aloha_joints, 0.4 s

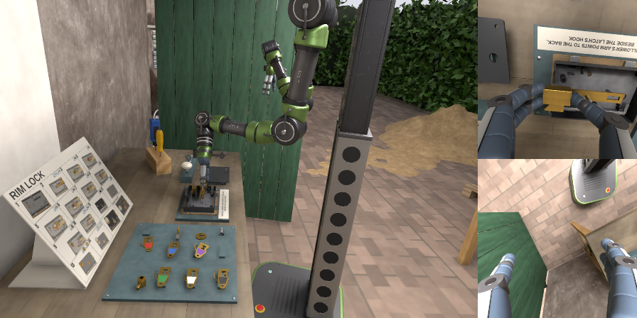R joints 41 2 136 -35 -110 -143, 305 -490 328, 0 0 -100, 14 99 0, 126, tips 0 -75 146, 12 74 147, -12 74 147. L joints -12 -2 92 -36 -108 -67, 420 208 58, 0 -1 -100, -29 96 -1, 36, tips 0 27 145, 12 -27 146, -12 -27 146. Torso joints 813. Base. Camera 9 1281 616, 23 -90 -37, -96 -27 6
[-0.215, -0.031, 1.601, -0.624, -1.891, -1.164, 0.29, 0.000, 0.027, 0.145, 0.012, -0.027, 0.146, -0.012, -0.027, 0.146, 0.710, 0.028, 2.381, -0.608, -1.914, -2.499, 1.00, 0.000, -0.075, 0.146, 0.012, 0.074, 0.147, -0.012, 0.074, 0.147, 0.813, 0.000, 0.000, 0.000]

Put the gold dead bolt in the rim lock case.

[-0.215, -0.034, 1.598, -0.616, -1.882, -1.158, 0.17, 0.000, 0.006, 0.138, 0.012, -0.010, 0.141, -0.012, -0.010, 0.141, 0.710, 0.028, 2.382, -0.608, -1.913, -2.499, 1.00, 0.000, -0.075, 0.146, 0.012, 0.074, 0.147, -0.012, 0.074, 0.147, 0.813, 0.000, 0.000, 0.000]
